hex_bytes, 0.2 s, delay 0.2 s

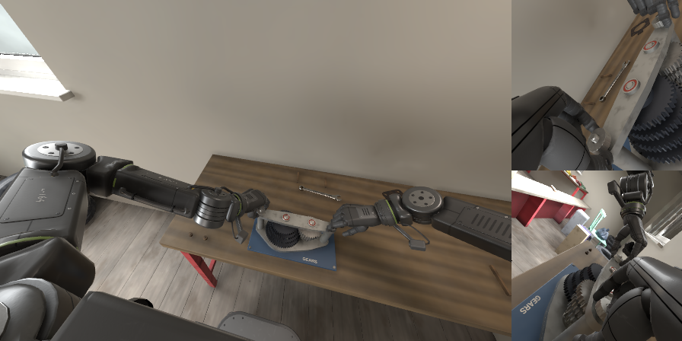R 233 488 225, -31 95 3, -95 -31 10, 27, tips 13 13 105, 13 67 106, 6 37 63, -8 34 55, -18 33 50. L 14 483 285, 16 98 14, -73 21 -65, 8, tips 12 -27 102, 12 -58 104, 6 -37 59, -8 -34 53, -17 -33 48. Base. Camera 1424, 0 72 69, 100 0 0

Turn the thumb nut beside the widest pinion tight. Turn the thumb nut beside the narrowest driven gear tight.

8038267F5884862653FFF82992576F8356E176F8008007F38008007EF80D8007F18037F07F974C7D9656BED8088107FE800800800800800800800800800800800800800800800
